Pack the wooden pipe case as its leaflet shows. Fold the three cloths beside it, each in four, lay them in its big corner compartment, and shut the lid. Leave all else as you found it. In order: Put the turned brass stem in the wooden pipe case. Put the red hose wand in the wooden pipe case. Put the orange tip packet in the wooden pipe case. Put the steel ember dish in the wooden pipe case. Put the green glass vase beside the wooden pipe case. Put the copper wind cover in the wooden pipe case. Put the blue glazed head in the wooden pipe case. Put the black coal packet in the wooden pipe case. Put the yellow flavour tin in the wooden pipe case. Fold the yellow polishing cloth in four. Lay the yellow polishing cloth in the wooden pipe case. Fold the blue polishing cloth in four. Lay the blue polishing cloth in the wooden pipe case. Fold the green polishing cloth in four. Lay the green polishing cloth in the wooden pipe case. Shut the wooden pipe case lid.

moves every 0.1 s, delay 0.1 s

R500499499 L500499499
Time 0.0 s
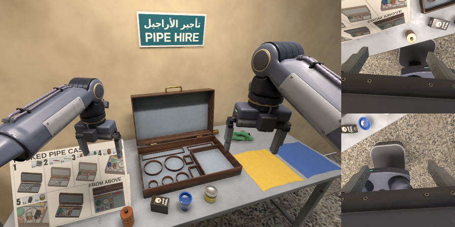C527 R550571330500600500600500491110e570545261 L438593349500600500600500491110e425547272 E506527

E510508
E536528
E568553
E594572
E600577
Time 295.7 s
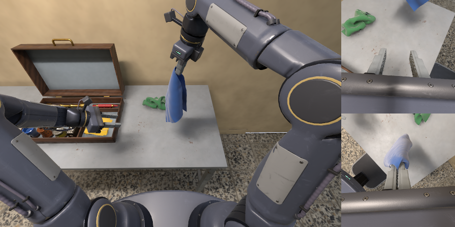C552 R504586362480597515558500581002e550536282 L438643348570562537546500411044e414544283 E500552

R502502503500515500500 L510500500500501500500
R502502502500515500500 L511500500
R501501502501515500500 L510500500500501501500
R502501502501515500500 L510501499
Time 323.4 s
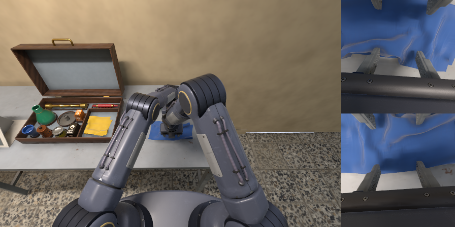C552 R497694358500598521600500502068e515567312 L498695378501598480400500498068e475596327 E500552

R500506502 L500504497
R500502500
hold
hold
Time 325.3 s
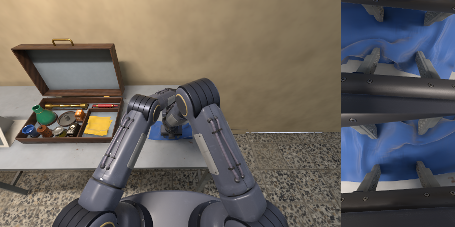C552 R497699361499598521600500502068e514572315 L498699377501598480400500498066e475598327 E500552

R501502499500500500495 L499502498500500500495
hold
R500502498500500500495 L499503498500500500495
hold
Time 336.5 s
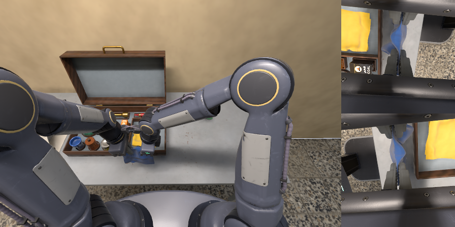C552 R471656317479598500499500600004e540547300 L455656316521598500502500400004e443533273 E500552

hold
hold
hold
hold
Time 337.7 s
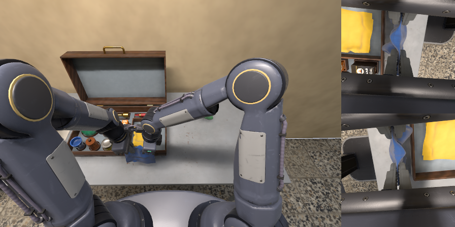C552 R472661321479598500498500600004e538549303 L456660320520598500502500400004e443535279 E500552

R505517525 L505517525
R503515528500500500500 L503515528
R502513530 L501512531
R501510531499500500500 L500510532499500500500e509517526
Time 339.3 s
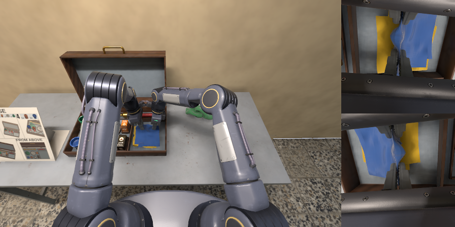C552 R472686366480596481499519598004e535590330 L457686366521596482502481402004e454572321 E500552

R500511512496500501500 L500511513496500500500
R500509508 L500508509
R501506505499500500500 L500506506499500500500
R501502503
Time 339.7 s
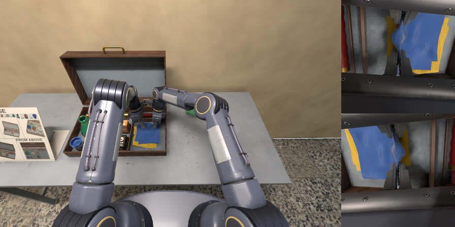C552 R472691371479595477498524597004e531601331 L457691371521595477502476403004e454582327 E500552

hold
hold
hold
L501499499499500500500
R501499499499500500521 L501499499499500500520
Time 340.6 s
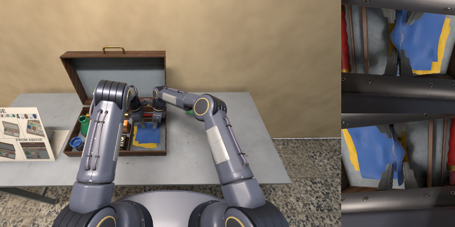C552 R472691372480595476499525597024e530602332 L457691371521595476502475403011e453583327 E500552

hold
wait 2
R501492502 L500496501
R503484505 L499492502
R506474509501501500500 L498487504
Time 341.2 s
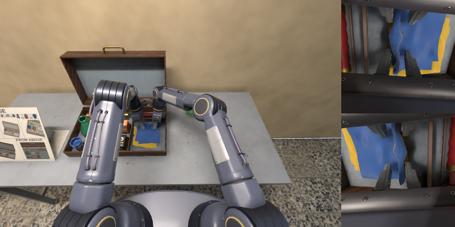C552 R473690373480595476499525597025e530601331 L457691372521595476502475403024e453583327 E500552

R510468509502504500503 L497483506
R515469505503509499500 L497480507501500500500
R519473500504513498506 L496477506501499500500
R521478497504515498500 L496476502502498500500e501488494
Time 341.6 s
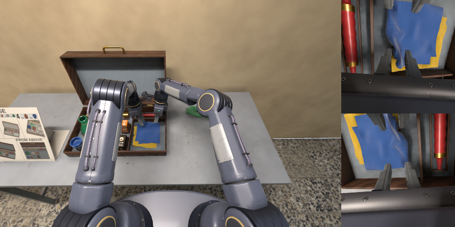C552 R477678376479596480507522597025e537590330 L455684375521595477502476403024e452580326 E500552

R521480495505516498509 L496477498503497500503
R521481494505517498500 L495478494504497501500
R521481494505516498503 L494478492505496501505
R521482495505516499500 L494479491505496501500
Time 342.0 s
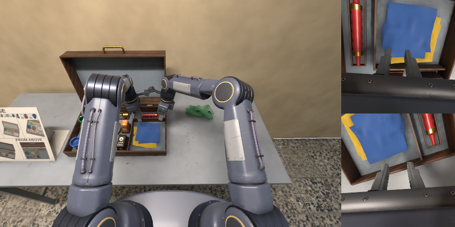C552 R485671375478597491527515595034e543578326 L453675374521596481505480402027e452573322 E500552

R521481495505516499503 L495478491505495501500
R521481495505516498500 L495478490505495501500
R520481495504516498500 L494479490505496501503
R519483495504515498500 L494481491505496500500
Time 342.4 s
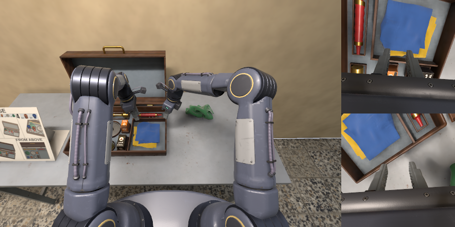C552 R493663373479598503548508587040e549566319 L451667371521597490512487402029e451562315 E500552

R517485496504512498504 L496483492504497500500
R514487496503510498500 L497486493503497500500
R512489497503509499500 L497488494502498501500
R509492497502506499500 L498491496502498501500
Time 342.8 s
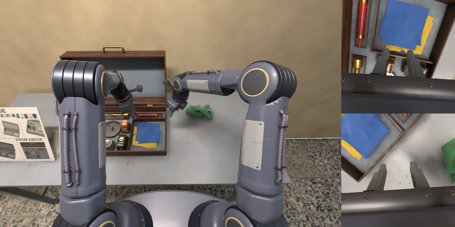C552 R500657372483598512564502577044e551557313 L449660368521598497517493402032e450554309 E500552

R507494498501504499500 L498493497
R504497498501502500500 L499496498501499500500
R501499499
R500499499500500500500
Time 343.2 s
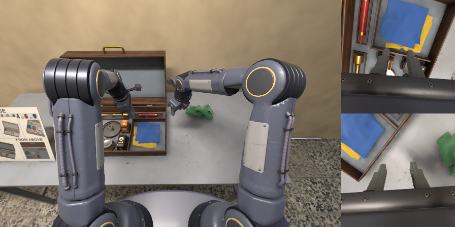C552 R503655372485598515569500572044e551554310 L448657367520598499519495402032e449552306 E500552

hold
hold
B500499500
B504492500
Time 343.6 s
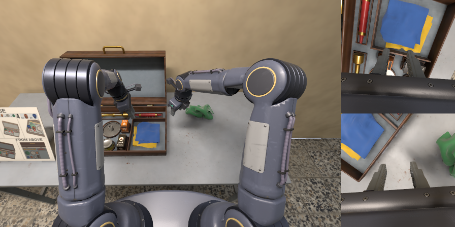C552 R503655372485598515569500572044e551554310 L448657367520598499519495402032e449552306 E500552

B511480500
B519466500
B525456500
B528451500
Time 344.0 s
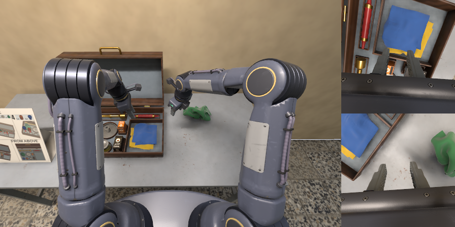C552 R504655372485598515569500572044e555555312 L449657368521598499519495402032e453552308 E500552

B528450500
B525456500
B519466500
B511481500
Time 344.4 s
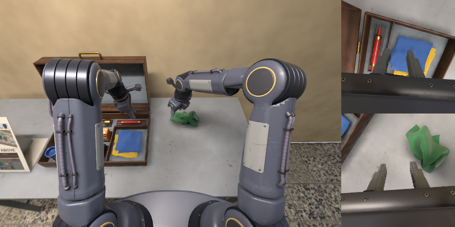C552 R503655371485598515569500572044e551554309 L448657367520598499519495402032e449552306 E500552

hold
hold
hold
hold
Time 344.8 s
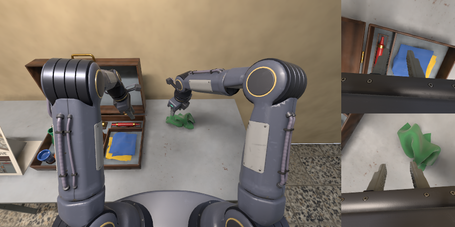C552 R503654371485598515569500572044e551554309 L448657367520598499519495402032e449552306 E500552

hold
hold
hold
hold
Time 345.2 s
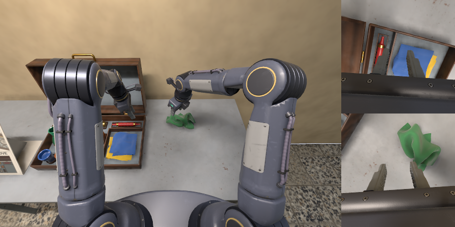C552 R503655372485598515569500572044e551554310 L448657367520598499519495402032e449552306 E500552

R506501500501497499500 L503499497501500499500
R513502502501494498500 L508499494501499498500
R521504504501491497500 L513499491501499497500
R526505506502488496497 L516499489502498496500
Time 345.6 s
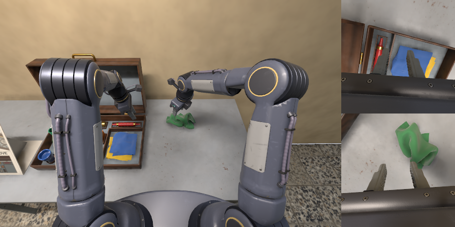C552 R506655372486598515565498576044e553555310 L450657366522597500520496402032e449551305 E500552

R531507507503485495500 L518499486502498496500
R533507507503484495500 L520498485502498495500
R534509507502484495500 L521499485502498495500
R534512508502484494500 L520499485503498495500
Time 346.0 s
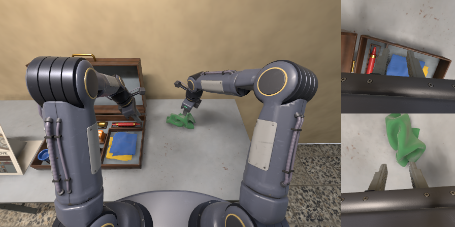C552 R519659376489598516547491588041e559556311 L458657361529596504522497403032e448548302 E500552

R531518507502484494500 L520499485503498494500
R527522506502484494500 L520498485502498494500
R523526505502486493500 L518499486502498495500
R518526504502488494500 L516499488502498496500e500496494
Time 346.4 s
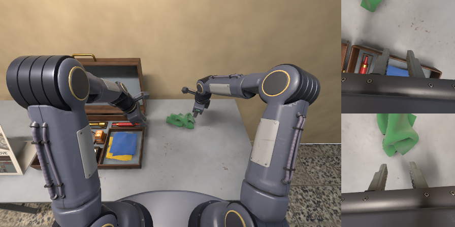C552 R531667379494599516525486596041e565561314 L466657355535593508525499403032e446545297 E500552

R514524503501490494500 L514499489502499496500
R512520502501491495500 L511498491501499497500
R508515501501493497500 L508498493501499498500
R506510501501496498500 L506499495
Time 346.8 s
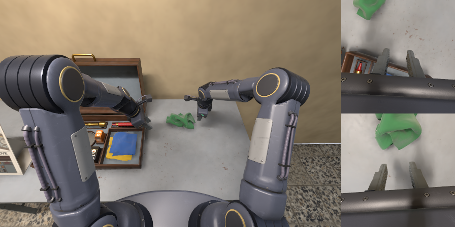C552 R537677381499599517509483598041e565567318 L472656351540591511527500404032e445543294 E500552

R503505500500498499500 L503500497500500499500
L501500498
R500499499
hold
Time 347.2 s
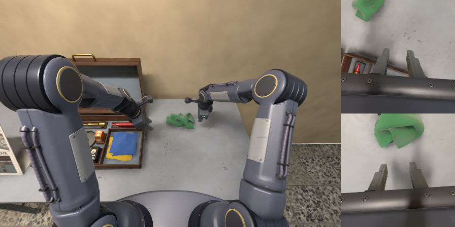C552 R538678381499599517507483598041e565568319 L473657351540591511527500404032e445543294 E500552

L500499499
hold
R499501500500501500497
R497504502498502500500
R495507503496504500500
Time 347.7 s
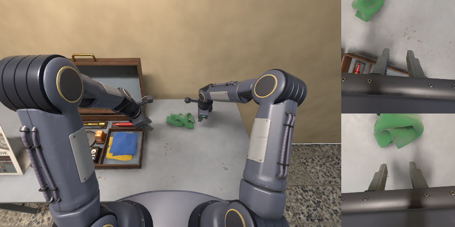C552 R538679381500599517508483598041e565568319 L473656351541591511527500404032e445543294 E500552

R493511505494506500500
R491513507492507500492
R490516509491508501500
R491518508493507501500
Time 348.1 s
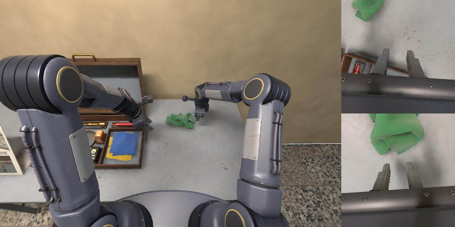C552 R535684384501600507516493598030e562575324 L473656351540591511527500404032e445543294 E500552

R494521505495505500500
R496521502497503500500
R498519501
R499516500500500500497
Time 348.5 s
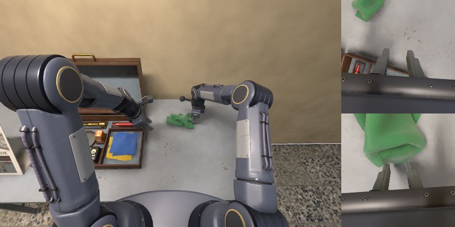C552 R532692386500600500523500597030e558585329 L473657351540591511527500404032e445543294 E500552

R499514499
R500510499501500500500
R500508499
R500504499
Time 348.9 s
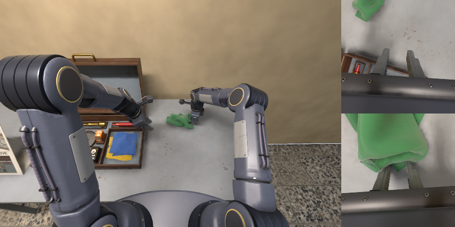C552 R532698386500600500523500597027e557590330 L473656351541591511527500404032e445543294 E500552

hold
R500500500
hold
R500499499
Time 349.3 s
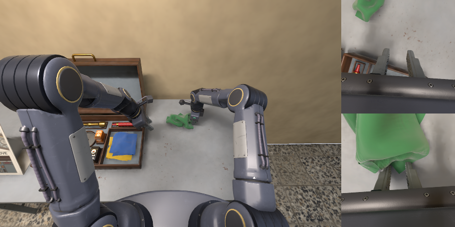C552 R532699387500600500523500597027e557591331 L473656351541591511527500404032e445543294 E500552

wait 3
R500500499
R500501499
R500502499
R500503499
hold
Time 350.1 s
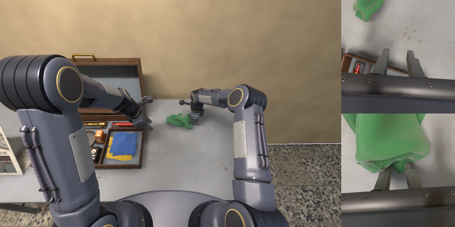C552 R532699387500600500523500597027e557591331 L473656351541591511527500404032e445543294 E500552

hold
R500503499500500500496
hold
R500502498
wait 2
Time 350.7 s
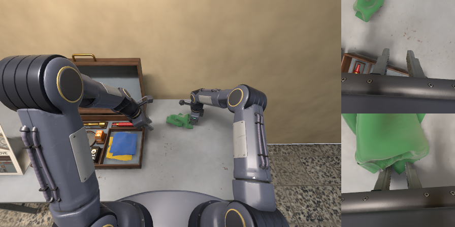C552 R532699387500600501523499597024e557591331 L473657351541591511527500404032e445543294 E500552

hold
R500502498499500500496
hold
hold
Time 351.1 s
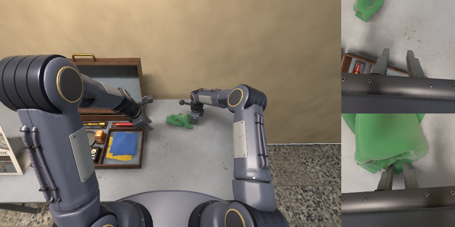C552 R532699387500600501523499597019e557591331 L473657351541591511527500404032e445543294 E500552

R500503497
R500503497499500500495
hold
R500502497
hold
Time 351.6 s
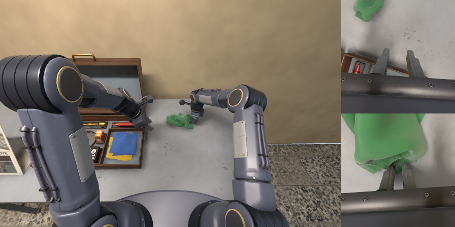C552 R532699387500600501523499597014e557591331 L473657351541591511527500404032e445543294 E500552

R500502497499500499493
R500503497500500499493
R500503498500500500495
hold
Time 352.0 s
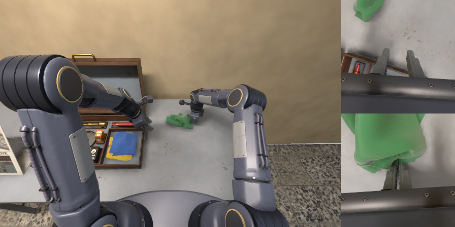C552 R532699387500600501523499597004e557591331 L473657351541591511527500404032e445543294 E500552

R500502498
hold
hold
R500503497
hold
R500502497
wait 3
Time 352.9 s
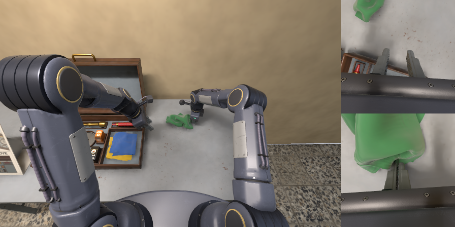C552 R532699387500600501523499597002e557591331 L473657351541591511527500404032e445543294 E500552

hold
R500496497 L501499498501500499500
R500488497 L501499497
R499477497499500500500 L501498496501499498500
R498469497 L502497495501499497500
R498463495499500499500 L502497494501499496500
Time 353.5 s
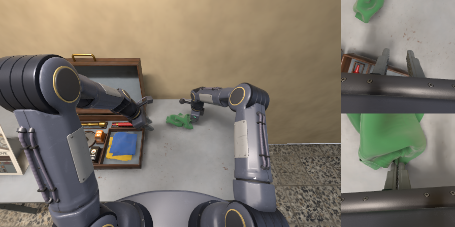C552 R532695386500600500523500597002e558588330 L473656350542590512528500404032e444542293 E500552

R498459494 L503497493501499496500
R498459492499501499500 L503497493502499496500
R499460491499502499500 L503497494502499496500
R499459489499503498500 L502497493501499495500
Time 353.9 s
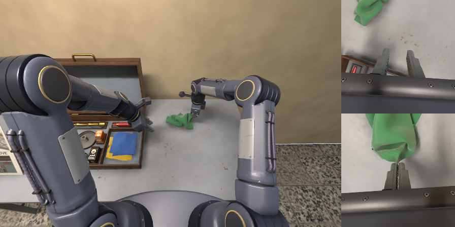C552 R531677384501600499524500597002e558574324 L475655348547587515529501404032e439541291 E500552

R499460488499503498500 L502497494501499495500
R499459488499503498500 L503497493502499496500
R499459488499502498500 L503497493502499496500
R499460488499502497500 L503497493501499496500
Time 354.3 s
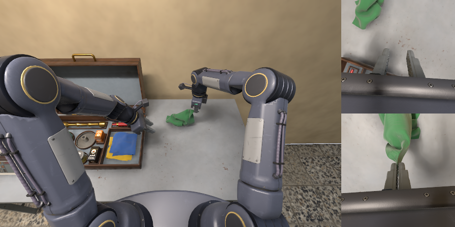C552 R531663380504600498527501596002e559566319 L476654346552584517531501405032e436541290 E500552

R498460488499503497500 L503497494501499496500
R499461488499503498500 L503497494502499496500
R500460487499503498500 L503496493502499495500
R501460485499503498500 L503496493501499495500
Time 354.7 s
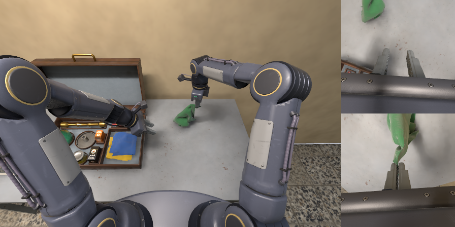C552 R530646376507600497531500595002e558557312 L477653343556580520532501405032e432541289 E500552

R501460483499504498500 L503497493501499496500
R502462482499505498500 L503497494502499496500
R502462482499505498500 L503497493502499496500
R503463481499504498500 L502497493501499496500
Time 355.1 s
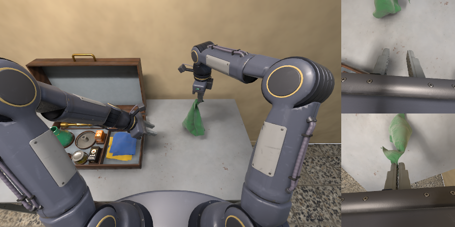C552 R531630369510599496536500593002e559550304 L478652341561576522533501406032e428541288 E500552

R503462481499504498500 L502497493501499496500
R503463480498505497500 L503496494501499496500
R503463481498505497500 L503497494502499496500
R503466483499504498500 L503497494502500496500
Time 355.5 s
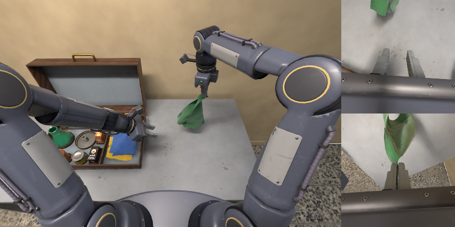C552 R532613361513599493543501590002e560543295 L479651339565572525535500406032e424542286 E500552

R502471484499504499500 L502497494501500496500
R502476486499503499500 L502497495501499497500
R501479489499503499500 L502498496501499498500
R501484492500502499500 L501499497500500498500
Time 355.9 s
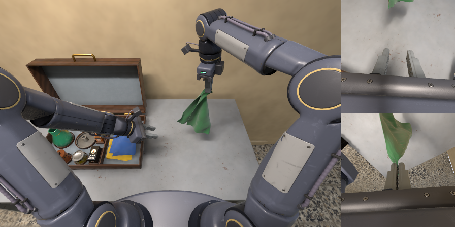C552 R533602356514599491547501589002e560541291 L480650337568568526536501407032e422542286 E500552

R501489494 L501499497
R501494496 L501499498500500499500
hold
hold
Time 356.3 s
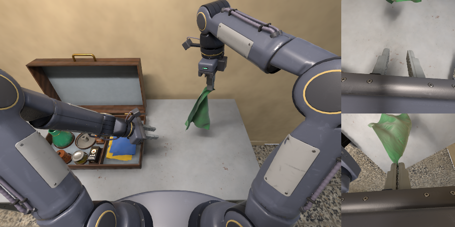C552 R533598354515598491548500588002e560540289 L480650336570567527536500407032e422542286 E500552

hold
hold
hold
hold
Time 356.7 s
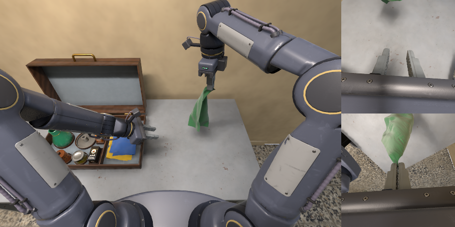C552 R533598354515598491548500588002e560540289 L480650336570567527536500407032e422542286 E500552

hold
hold
hold
hold
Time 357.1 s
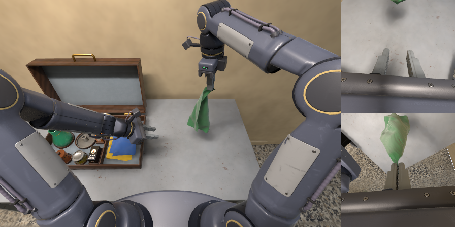C552 R533598354515598491548500588002e560540289 L480650336570567527536500407032e422542286 E500552

hold
hold
hold
hold
